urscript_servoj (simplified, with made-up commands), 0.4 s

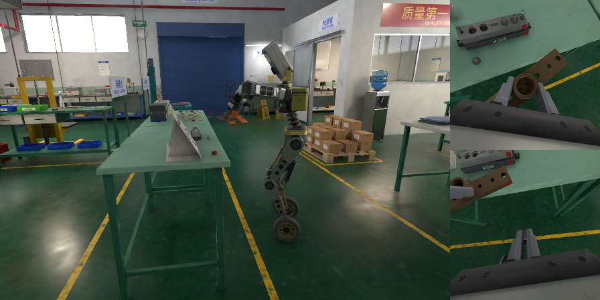R joints 90 36 -87 130 -118 81 70, 398 -41 153, 47 24 -85, 45 -89 0, 8. L joints 103 50 -103 125 -117 69 71, 467 145 150, 54 -11 -83, -20 -98 0, 46. Torso joints 414. Base. Camera 1 2081 424, 23 -94 -26, -97 -24 -2
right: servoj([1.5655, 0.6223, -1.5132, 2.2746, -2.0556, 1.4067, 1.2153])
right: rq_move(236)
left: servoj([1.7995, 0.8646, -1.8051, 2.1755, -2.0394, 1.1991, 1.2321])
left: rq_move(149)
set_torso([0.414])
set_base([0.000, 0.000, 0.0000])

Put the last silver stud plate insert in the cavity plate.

right: servoj([1.5655, 0.6242, -1.5132, 2.2810, -2.0589, 1.4080, 1.2197])
right: rq_move(255)
left: servoj([1.8057, 0.8677, -1.8004, 2.1855, -2.0386, 1.2054, 1.2365])
left: rq_move(176)
set_base([0.089, 0.010, 0.2122])
